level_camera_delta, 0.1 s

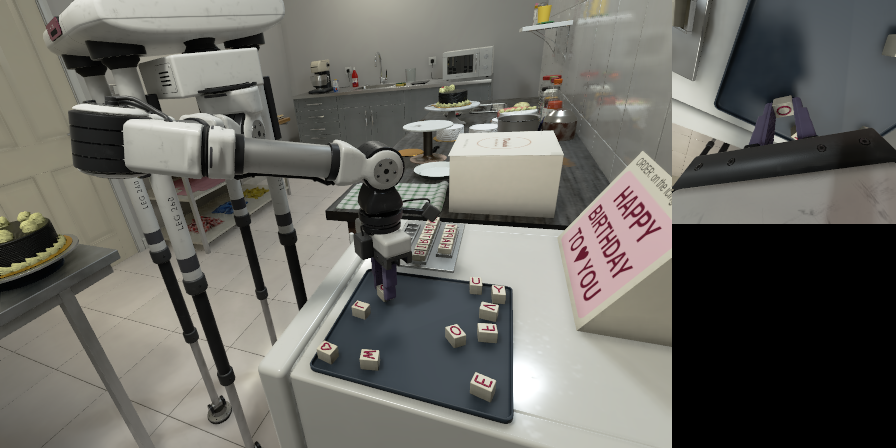R 42 377 523, -1 100 0, 37 0 -93, 25. Base. Camera 409, -5 42 91, 99 12 0

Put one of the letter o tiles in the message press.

R503476508500496500494
